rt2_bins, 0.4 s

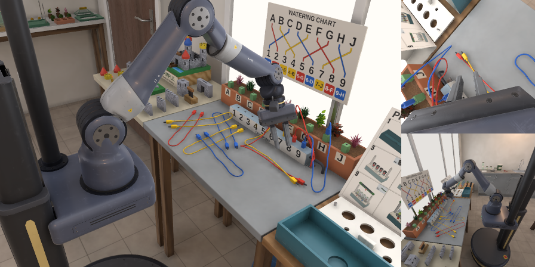R 582 -166 922, 1 -43 -90, -89 41 -20, 26. Base. Camera -159 -787 1532, 48 70 -53, 83 -55 1

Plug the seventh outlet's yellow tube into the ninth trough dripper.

0 127 122 113 82 181 165 195 128 128 128
